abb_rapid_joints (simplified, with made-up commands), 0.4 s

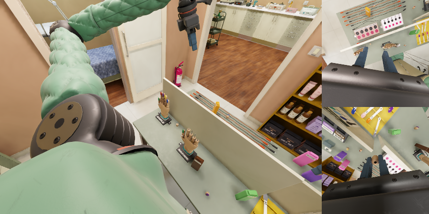R joints 91 48 -98 121 -94 83 19, 646 -154 1192, 0 0 -100, -82 58 0, 18. L joints 110 86 -86 127 102 -90 11, 575 450 1457, 27 -17 -95, -53 -85 0, 40. Torso joints 916. Base. Head 53 46. Camera 110 67 1676, 41 55 -72, 80 -60 0
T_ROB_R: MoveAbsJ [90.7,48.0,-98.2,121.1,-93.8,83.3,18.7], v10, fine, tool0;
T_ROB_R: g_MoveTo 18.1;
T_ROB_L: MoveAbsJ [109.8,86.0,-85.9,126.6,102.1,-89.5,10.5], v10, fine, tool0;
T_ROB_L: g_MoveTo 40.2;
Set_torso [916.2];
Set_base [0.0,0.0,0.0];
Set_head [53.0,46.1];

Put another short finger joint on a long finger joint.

T_ROB_R: MoveAbsJ [90.0,38.3,-97.2,123.0,-94.5,83.9,22.9], v300, fine, tool0;
T_ROB_R: g_MoveTo 0.4;
T_ROB_L: MoveAbsJ [103.2,89.7,-92.3,131.9,90.0,-78.4,20.5], v300, fine, tool0;
Set_torso [918.3];
Set_base [-0.1,0.1,0.0];
Set_head [52.9,46.0];
